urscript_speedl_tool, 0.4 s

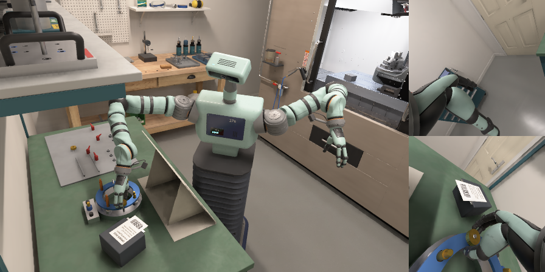R -289 805 835, -1 100 2, -16 1 -99, 36, tips 12 15 104, 20 64 106, 5 64 106. L 515 578 876, 0 100 0, -19 0 98, 81, tips 13 10 103, 18 -89 104, 3 -90 105. Base. Camera 882, 2 50 87, 100 -5 0

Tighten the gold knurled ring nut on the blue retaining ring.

speedl(in_tool([-0.002, 0.001, 0.000, 0.00, -0.01, -1.75]), a=5) # right
rq_move(140) # right
set_thumb([0.000, 0.000, 0.000]) # right
set_index([0.000, 0.000, 0.000]) # right
set_middle([0.000, 0.000, 0.000]) # right
speedl(in_tool([0.001, 0.000, 0.000, 0.00, 0.00, 0.00]), a=5) # left
rq_move(0) # left
set_thumb([0.000, 0.000, 0.000]) # left
set_index([0.000, 0.000, 0.000]) # left
set_middle([0.000, 0.000, 0.000]) # left
set_base([0.000, 0.000, 0.000])
